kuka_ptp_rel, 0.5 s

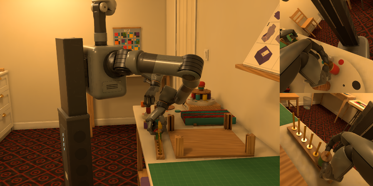R joints 69 69 -101 120 -82 85 67, 243 -223 44, 2 -28 -96, -100 1 -2, 13, tips 18 25 108, 26 65 109, 6 45 63, -14 43 56. L joints 66 69 -91 95 -54 74 65, 405 173 68, -3 0 -100, 77 64 -2, 0, tips 17 -37 107, 24 -53 109, 6 -45 64, -14 -42 56. Torso joints 656. Base. Camera -426 -1402 560, 43 88 -22, 90 -44 -2

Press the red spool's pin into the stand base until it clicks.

R: PTP_REL {A1 0.52, A2 0.28, A3 0.25, A4 0.71, A5 0.14, A6 0.69, A7 -0.11}
R: GRIP(17.3)
R: SET_thumb({thumb_x -1.8, thumb_y -8.3, thumb_z 2.0})
R: SET_index({index_x 0.1, index_y 9.0, index_z 2.5})
L: PTP_REL {A1 0.59, A2 1.05, A3 0.49, A4 1.05, A5 0.43, A6 0.45, A7 0.91}
L: SET_thumb({thumb_x -1.9, thumb_y 8.7, thumb_z 2.4})
L: SET_index({index_x 0.0, index_y -7.6, index_z 3.4})
